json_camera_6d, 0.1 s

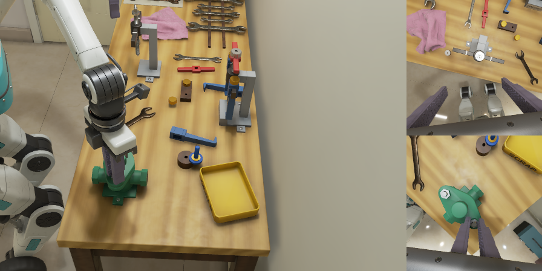R -194 85 947, -7 68 73, 61 61 -51, 18. L -260 -372 1179, -7 68 73, 37 70 -62, 128. Base. Camera 863, 7 -68 -73
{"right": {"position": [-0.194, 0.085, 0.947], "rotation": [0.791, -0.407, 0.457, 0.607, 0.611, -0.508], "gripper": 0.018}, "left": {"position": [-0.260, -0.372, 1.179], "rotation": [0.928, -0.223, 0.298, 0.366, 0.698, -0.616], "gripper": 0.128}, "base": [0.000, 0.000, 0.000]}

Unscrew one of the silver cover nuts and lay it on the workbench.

{"right": {"position": [-0.194, 0.084, 0.946], "rotation": [0.426, -0.641, 0.639, 0.902, 0.357, -0.243], "gripper": 0.000}, "left": {"position": [-0.260, -0.373, 1.179], "rotation": [0.928, -0.224, 0.298, 0.366, 0.698, -0.616], "gripper": 0.128}, "base": [0.000, 0.000, 0.000]}
